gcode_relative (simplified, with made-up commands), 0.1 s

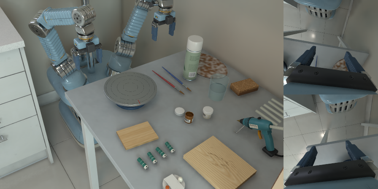R 424 -203 838, 0 0 -100, 0 100 0, 94. L 425 203 864, 0 0 -100, 0 100 0, 94. Camera 1430 -622 1559, -63 44 -64, 55 83 3

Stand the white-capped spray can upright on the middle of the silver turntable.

T2 G91 G1 X3.6 Y-0.1 Z0.7 A0.0 B-1.8 C0.0 S94.0
